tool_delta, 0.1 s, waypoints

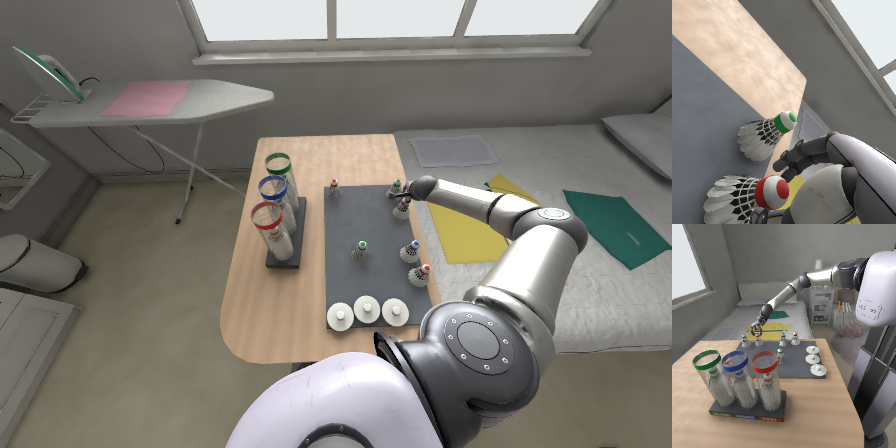R 255 649 516, 0 100 0, 18 0 98, 37, tips 13 15 104, 20 65 106, 5 63 105, -9 34 56. Base. Head -21 57. Camera 735, 0 84 54, 100 0 0

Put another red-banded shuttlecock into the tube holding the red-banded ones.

R500500504500500500487t500506500i500491500m500492500r500500500 B500500500 E502499
